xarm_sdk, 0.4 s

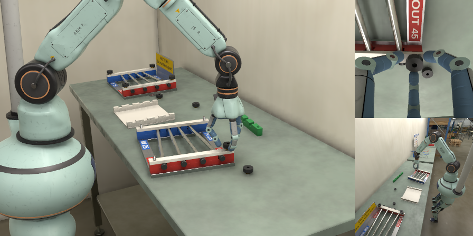R 465 -233 71, 0 -1 -100, 76 -64 1, 36, tips 0 -26 146, 23 13 146, -23 13 146. Base. Camera -149 -1251 623, 38 85 -37, 91 -42 -4
arm.set_servo_cartesian([465.3, -232.9, 70.7, 179.6, 0.3, 49.9])
arm.set_gripper_position(218)
arm.move_thumb(0.0, -26.5, 146.4)
arm.move_index(22.7, 13.0, 146.4)
arm.move_middle(-22.6, 13.1, 146.4)
base.move(0.0, 0.0, 0.0)

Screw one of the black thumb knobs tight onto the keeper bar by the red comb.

arm.set_servo_cartesian([465.3, -232.9, 70.6, 180.2, 0.4, 105.4])
arm.set_gripper_position(220)
arm.move_thumb(0.0, -25.8, 146.4)
arm.move_index(22.4, 12.4, 146.4)
arm.move_middle(-22.1, 12.5, 146.4)
base.move(-0.1, -0.2, 0.0)
